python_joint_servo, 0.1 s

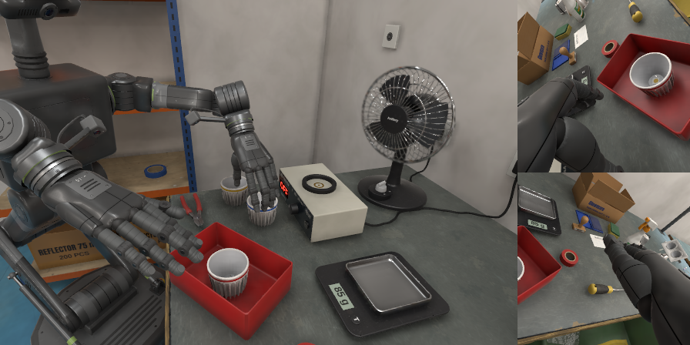R joints 104 51 -81 106 -118 67 -131, 594 -186 215, 20 4 -98, 96 19 20, 28, tips 55 104 74, 26 140 101, 4 153 102, -17 140 103, -40 122 85. L joints 89 38 -67 96 69 -73 23, 585 114 150, 1 0 -100, -85 53 0, 96, tips 15 12 123, 21 -106 124, 4 -106 125, -13 -107 122, -28 -104 102. Torso joints 187. Camera 889 -369 512, -44 77 -47, 87 50 1
right.servo_j([1.818, 0.888, -1.408, 1.857, -2.066, 1.174, -2.286])
right.gripper.move(0.028)
right.move_thumb(0.055, 0.104, 0.074)
right.move_index(0.026, 0.140, 0.101)
right.move_middle(0.004, 0.153, 0.102)
right.move_ring(-0.017, 0.140, 0.103)
right.move_little(-0.040, 0.122, 0.085)
left.servo_j([1.550, 0.663, -1.171, 1.681, 1.199, -1.272, 0.408])
left.gripper.move(0.096)
left.move_thumb(0.015, 0.012, 0.123)
left.move_index(0.021, -0.106, 0.124)
left.move_middle(0.004, -0.106, 0.125)
left.move_ring(-0.013, -0.107, 0.122)
left.move_little(-0.028, -0.104, 0.102)
torso.move(0.187)

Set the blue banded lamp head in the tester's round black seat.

right.servo_j([1.818, 0.887, -1.409, 1.856, -2.067, 1.174, -2.285])
right.move_index(0.027, 0.144, 0.096)
right.move_middle(0.004, 0.153, 0.103)
right.move_ring(-0.017, 0.145, 0.097)
left.servo_j([1.501, 0.801, -1.125, 1.719, 1.295, -1.239, 0.254])
left.move_index(0.021, -0.105, 0.125)
left.move_middle(0.004, -0.107, 0.125)
left.move_little(-0.028, -0.104, 0.103)
